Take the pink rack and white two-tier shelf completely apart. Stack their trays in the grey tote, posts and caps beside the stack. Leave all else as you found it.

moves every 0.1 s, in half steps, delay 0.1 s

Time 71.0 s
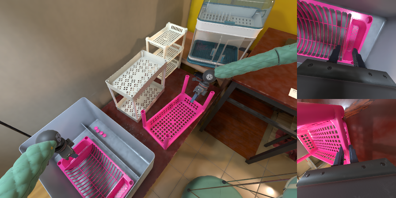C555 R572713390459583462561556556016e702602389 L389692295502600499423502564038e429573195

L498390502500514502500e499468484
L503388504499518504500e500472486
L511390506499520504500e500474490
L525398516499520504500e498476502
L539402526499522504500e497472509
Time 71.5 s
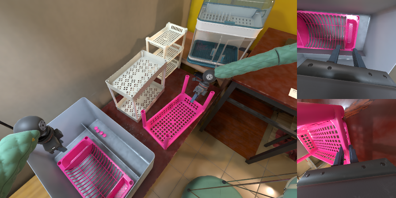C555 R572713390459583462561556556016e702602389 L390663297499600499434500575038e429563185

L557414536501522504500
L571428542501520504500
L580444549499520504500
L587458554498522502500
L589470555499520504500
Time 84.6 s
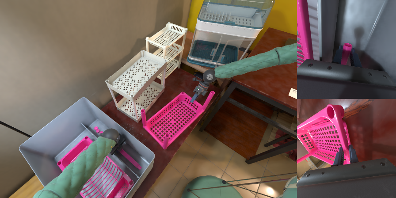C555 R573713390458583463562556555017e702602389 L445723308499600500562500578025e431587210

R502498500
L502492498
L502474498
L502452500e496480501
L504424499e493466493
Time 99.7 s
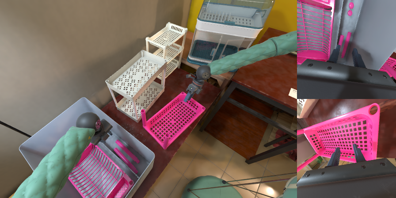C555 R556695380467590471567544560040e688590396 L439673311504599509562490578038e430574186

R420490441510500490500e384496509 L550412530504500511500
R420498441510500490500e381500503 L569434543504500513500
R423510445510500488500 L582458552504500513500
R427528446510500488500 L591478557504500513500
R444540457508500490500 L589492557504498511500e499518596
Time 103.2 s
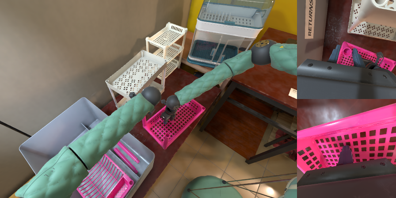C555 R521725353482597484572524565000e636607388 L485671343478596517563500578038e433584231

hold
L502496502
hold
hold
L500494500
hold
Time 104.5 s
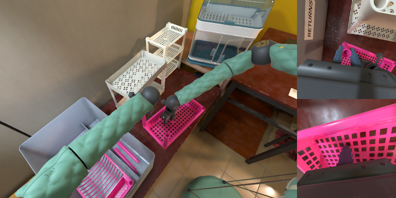C555 R521725353482597484572524565000e636607388 L485670344478596517563500578023e433584231

L500474500
R504526497 L502464500
L504462499
L504446497500500498500
L501424496497500492500
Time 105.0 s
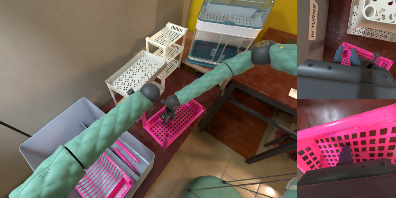C555 R520725353482597484572524565000e636607388 L484664344478596517563500578023e432582230

L496406487489500484500e489454484
L491398475483500475500
L485400462480502469500
L475406450480502467500
L465418439480502469500
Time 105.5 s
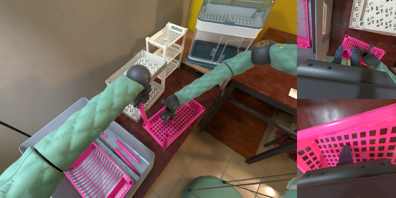C555 R520725353482597484572524565000e636607388 L482641339496600507563497578023e429571222

L459428428480502469500
L453438421480502467500
L449450418480502467500e498486431
L446462414480502469500e500490431
L444472413481502473500e502496433
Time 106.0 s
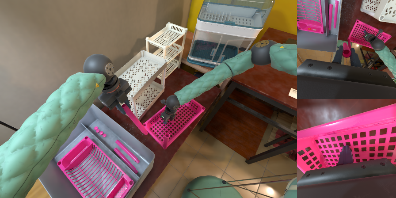C555 R520725353482597484572524565000e636607388 L470623319526596490563492577023e428564202

L440496413486500480500e505498436
L443520421492500491500
L457554441497500496500
L470580459
L486598480
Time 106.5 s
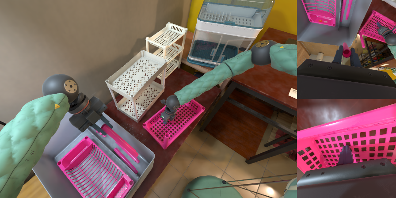C555 R520725353482597484572524565000e636607388 L455625298540590481562489578023e430564183

L497604496
L507606505e497526531
L509606506e498530535
L508602509e500538535
L507598507e500538536
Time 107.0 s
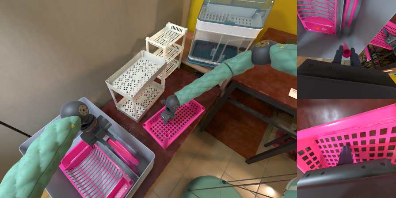C555 R520725353482597484572524565000e636607388 L454654296540589480562489578023e430571185

L507580505
L507556503
L505526503
hold
L502496500
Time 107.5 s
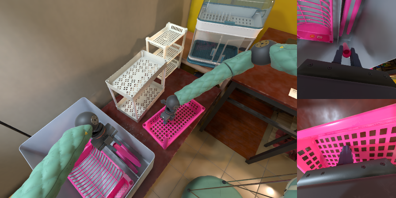C555 R520725353482597484572524565000e636607388 L455673297540589480562489578023e430578190

hold
R504522497 L500500502500500500508
R504504497 L494516509
R504484497 L487534517
R512474488e501488504 L478552524
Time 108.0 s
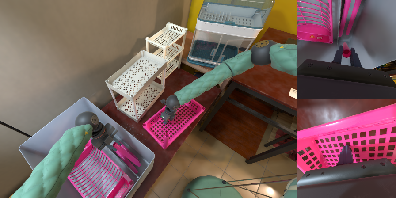C555 R520725353482597484572524565000e636607388 L454675298540589481562489578023e430579191

R522474476e505486505 L473558529500502502500
R538484461e513496504 L469560534
R548498451e516508501 L466560537503500506500
R541510458e511516496 L466560537511498514500
R527518471e503522491 L468558536518496523500
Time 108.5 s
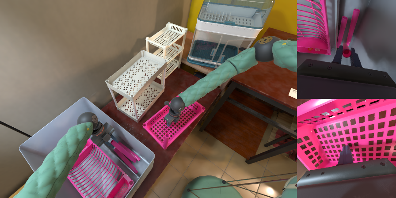C555 R527721346482597484572524566000e641604391 L446691307539590480562490577023e431586203

R511528484e492522489 L471564534521496529508
R505536493 L473570529524496530500
R502526498 L478570526526496530500
R504526499 L486568523523496528500
L493560518518498521500
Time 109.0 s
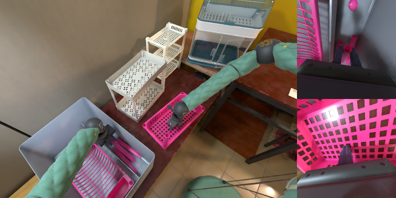C555 R530725342482597484572524566000e642607389 L438709316517598499562490578024e432592206

L496544513511498514500
L499524506e504510520
L502506502503500504500e501502516
Le501504508
hold
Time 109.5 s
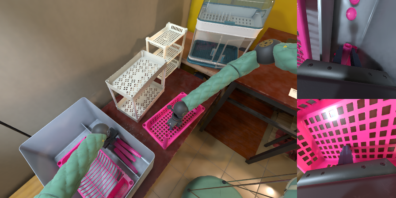C555 R530725342482597484572524565000e642607389 L436720318506600508562490578024e433595208

L502496500500500500515
hold
hold
hold
L502494500
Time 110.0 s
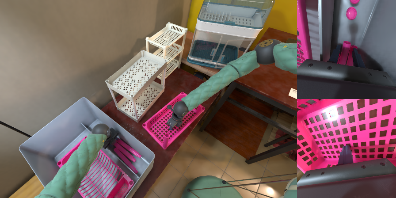C555 R530725342482597484572524565000e642607389 L436719318506599508562490578038e433595208

L500476498
L499452494
L497422492
L497402492
L494392491
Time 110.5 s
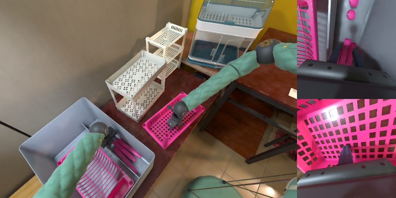C555 R530725342482597484572524565000e642607389 L436710317506599508562490578038e432591204

L494390491
L494386491
L499386492e493456475
L513394492500496502500
L529398491501492504500
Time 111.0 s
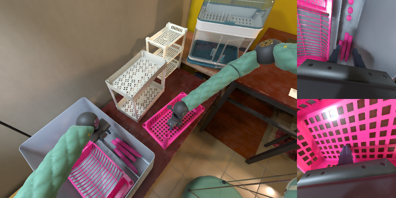C555 R530725342482597484572524565000e642607389 L434681315506599508562490578038e430579193

L555410488499488508500
L576424491500486510500
L590440492500486510500
L598452493500484510500
L602464492499484508500e496498525
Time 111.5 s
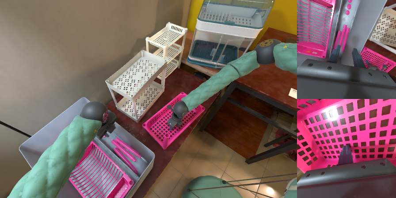C555 R530725342482597484572524565000e642607389 L450658312497600509554494584038e430572187

L606468491501486508500e498502533
L604474492502486510500e497506541
L606480493502484510500
L608484493500484510500
L606486493500486510500
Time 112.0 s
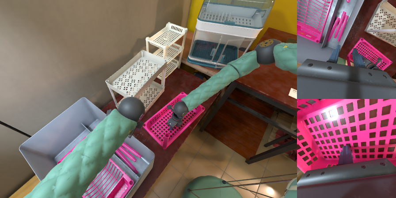C555 R530725342482597484572524565000e642607389 L478651310486599509541497591038e429573196

L608490493500486510500
L606496493501486508500e508526590
L606508493501486508500e516536601
L598522493499486508500e520544600
L572544495499490506500e520546576
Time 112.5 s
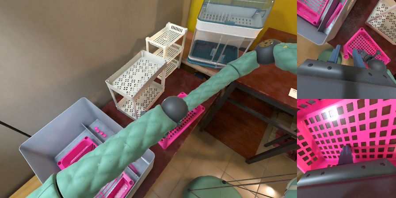C555 R530725342482597484572524565000e641607389 L507650309476597507528500596038e430580218

L544558498501494504500
L516564499
L500558500
L494552501
L496544503
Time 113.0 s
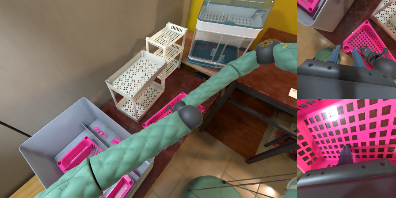C555 R530725342482597484572524565000e641607389 L516664308473596506523501597038e434591229

L498524500
L502506500
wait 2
L502498500
hold
L502500500
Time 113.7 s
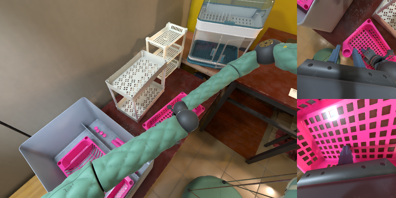C555 R530725342482597484572524565000e641607389 L516671309473596506523500597038e435594228

hold
L502500500
hold
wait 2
L500496500500500500462
L498496500
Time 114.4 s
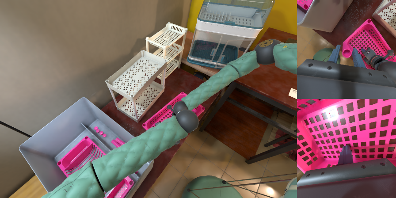C555 R530725342482597484572524565000e641607389 L516671309473596506523500597038e435594228

hold
L500496500
L500486500
L502476500
L502468500
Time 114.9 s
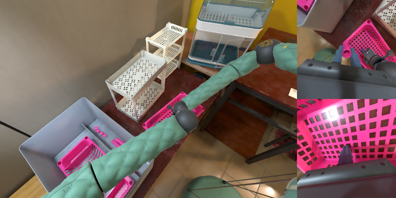C555 R530725342482597484572524565000e641607389 L515669309473596506523500597023e435593228

L502466500
L502448500500502498500
L504430499497504496500
L506410499496508487500e485448486
L508400499494514477500
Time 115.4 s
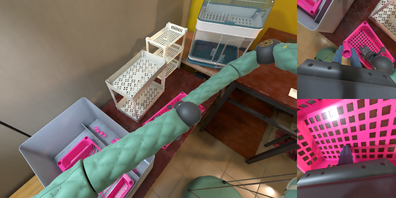C555 R530725342482597484572524565000e641607389 L515655309476597506526501597023e433587227

L504394497491518471500
L497398496490520469500
L483404495491520471500
L466408492491520471500
L445424489490518469500
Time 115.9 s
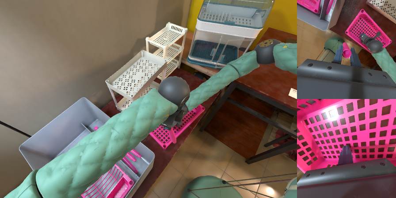C555 R530725342482597484572524565000e641607389 L513628307503600500542499591023e429573215

L428444486490518469500
L416464483493518471500e500482423
L409480482493518471500e502486431
L405494482491520471500
L407506482491520473500
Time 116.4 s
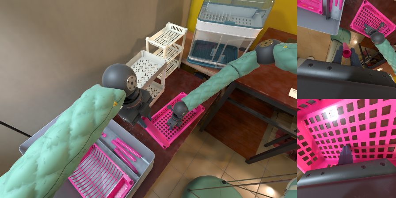C555 R530725342482597484572524565000e641607389 L491617303531595490556491582023e428566193

L405516482493514481500
R506526499 L406522484496508489500
L408532486
L406544488
L419558492e500506502
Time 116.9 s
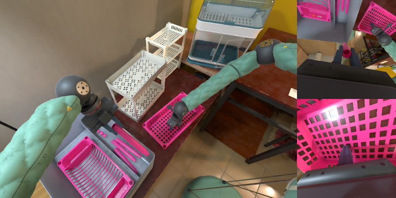C555 R530725342482597484572524565000e642607389 L464624299542589483562486577023e430567183

L428572495e500512510
L445584500
L464594502
L481602505
L496602509
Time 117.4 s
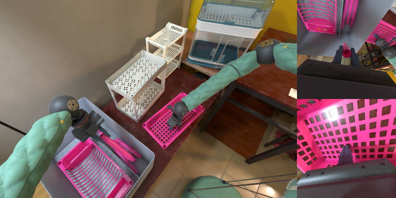C555 R530725342482597484572524565000e642607389 L448647298542589482562486577023e430572183

L506600511e500536536
L510596510e501534538
L510576508
L507552505
L505526503
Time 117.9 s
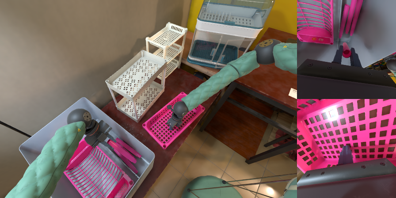C555 R530725342482597484572524565000e642607389 L449672301542589482562486577023e430580190

hold
hold
hold
hold
R504504499 L496514509500500500508
R504482499 L487534519
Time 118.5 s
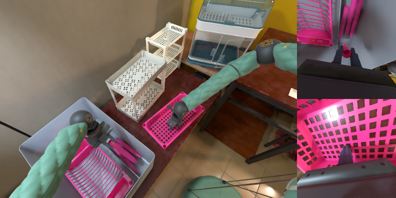C555 R530725342482597484572524565000e642607389 L449674301542589483562486577023e431582191

R504462501 L481550528
R509444506e506468513 L475556533500500500500
R520426511e518454519 L470558536502500502500
R531412515e528448521 L466556537505500505500
R551412523e551446523 L468556536511498514508
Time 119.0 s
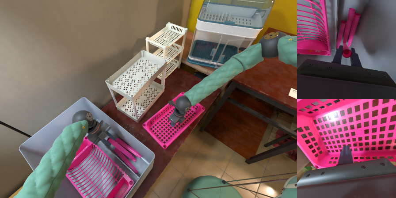C555 R533712344482597484572524565000e646600393 L441690310542589483562486577024e431589202

R570428528e567452521 L472554536518496523500
R585440532e582456518 L473558533523494528500
R589450531e583464512 L477564531524494530500
R595458534e593464508 L483568527524494530500
R597462533e594468502 L486564525521496529500
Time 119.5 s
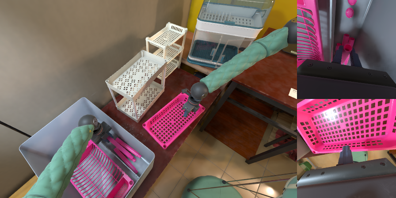C555 R553694353482597485572524565000e667585399 L434706319522597500562486577024e433594206

R597466533e595468497 L491552518516496522500
R601470533e598468493 L496542511513498514500
R599474531e595474487 L499522504
R601474533e596470483
R601474533
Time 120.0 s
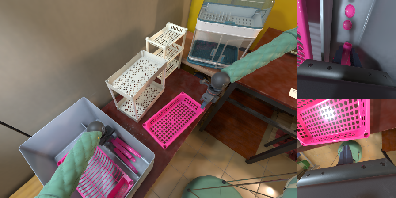C555 R579686362482597484572524565000e696576397 L431718323509599511562486577024e434599207

R601474533
R601476533
R599476533e591476463
R597476531e586474460
R593474530e584478457
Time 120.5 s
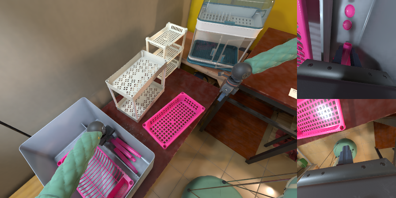C555 R606679372482597484572524565000e726568388 L432718323509599511562486577023e434599207

R575480523e563486464
R552488517e533490480
R528492509e515496491
hold
hold
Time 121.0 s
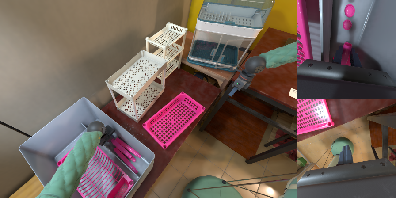C555 R621676377482597484572524565000e743564379 L432718323509599511562486577023e434599207

hold
hold
hold
L502496498
R499498496 L502496498
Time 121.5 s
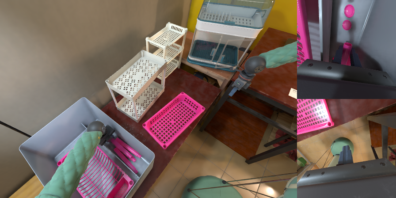C555 R621676377482597484572524565000e743564378 L432718323509599511562486577023e434599207

L502496498
hold
hold
L502496498500498500517
hold
hold
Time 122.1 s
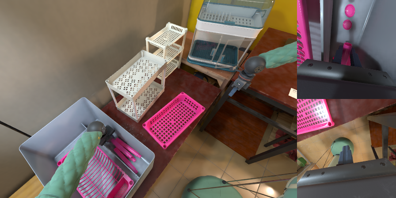C555 R621676376482597484572524565000e743564379 L432717323509599511562486578024e434599207

hold
hold
hold
L500486498
L497466496
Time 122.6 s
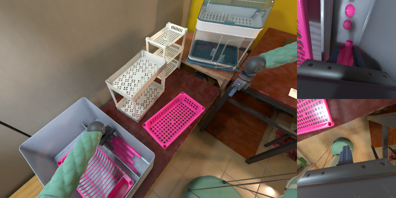C555 R621676376482597484572524565000e743564379 L432717323509599511561486578040e434599207

L495438493
L494414487e489462484
L494396487
L491392485
L492390487
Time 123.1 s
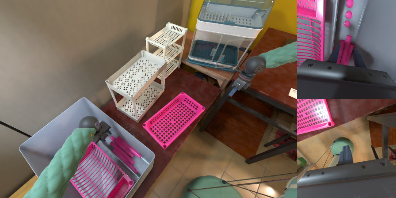C555 R621676376482597484572524565000e743564379 L430697320509599511561486578040e432590200

L492386489500502500500
L494392487500506500500
L496390487500510502500
L506390489499516504500e494462491
L523396492499524506500
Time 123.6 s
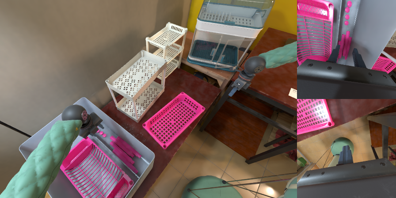C555 R621676376482597484572524565000e743564379 L428667317508599511566487574040e430579190

L548412495499530508500
L573432497499534508500
L592458504499534508500
L601482508500534510500
L608498511500536510500
